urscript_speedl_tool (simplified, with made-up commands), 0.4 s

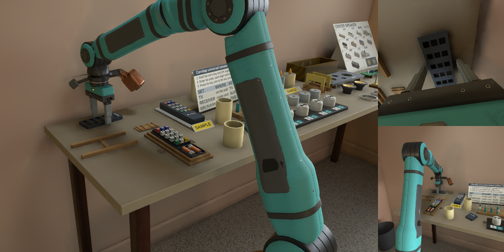R -297 452 1116, 0 100 0, -71 0 70, 74. Camera 470, 1 39 92, 100 -3 0

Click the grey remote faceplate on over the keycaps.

speedl(in_tool([0.000, 0.000, 0.002, 0.00, 0.01, 0.00]), a=5)
rq_move(149)
